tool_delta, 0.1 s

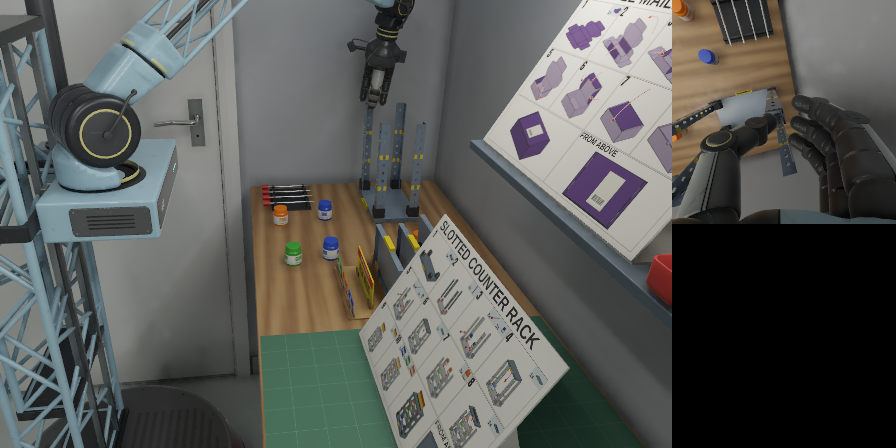R 122 408 1620, -14 98 13, 11 -12 99, 17, tips 0 -21 176, 30 18 178, 0 19 178, -30 18 178. Base. Camera 1509, 1 45 89, 100 -3 0

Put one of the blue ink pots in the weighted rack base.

R511479479500500500508t500495500i500506500m500505500r500506500 B500500500
